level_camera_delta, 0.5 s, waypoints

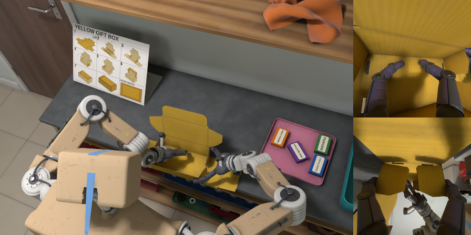R -50 1355 671, -75 59 29, -36 1 -93, 126, tips 0 -80 141, 0 77 144. L -142 1371 746, 52 73 45, 85 -40 -33, 34, tips 0 26 146, 0 -25 146. Base. Camera 1397, -9 83 56, 99 11 0

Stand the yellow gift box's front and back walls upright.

R500505501500500500479t500521509i500472508 L498509500498500500535t500500500i500465502 B500500500
